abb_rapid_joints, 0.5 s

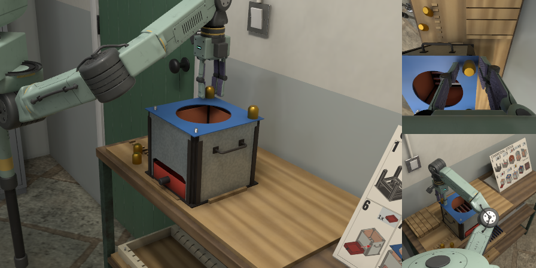R joints 40 112 -69 83 -69 112 -75, 729 50 220, 0 0 -100, 80 60 0, 42. Torso joints 605. Base. Camera 691 -1162 600, 1 92 -39, 100 0 4
MoveAbsJ [40.1,111.9,-68.9,83.3,-69.0,112.2,-75.5], vmax, fine, tool0;
g_MoveTo 42.1;
Set_torso [604.9];
Set_base [0.0,0.0,0.0];

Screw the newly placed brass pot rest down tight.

MoveAbsJ [40.1,111.7,-68.5,83.5,-69.3,112.4,-138.2], vmax, fine, tool0;
g_MoveTo 2.1;
Set_base [0.1,-0.1,0.0];
